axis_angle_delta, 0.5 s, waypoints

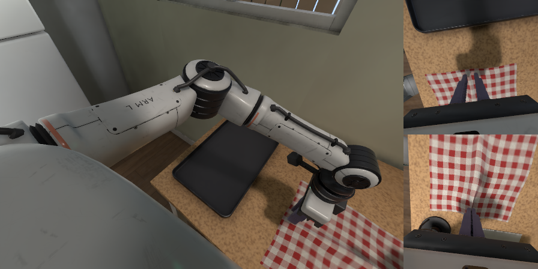R 402 -356 820, 0 0 -100, 100 -8 0, 2. L 422 -83 821, 0 0 -100, 100 -7 0, 21. Base. Camera 135 46 1337, 56 39 -73, 58 -82 0

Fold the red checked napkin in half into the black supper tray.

right position: 0.0 0.0 0.0; rotation: -0.84 0.40 0.37 0.3; gripper: 0.4
left position: 0.1 -0.1 -0.3; rotation: 0.29 0.24 0.93 0.8; gripper: 5.4
base: 0.0 0.0 0.0
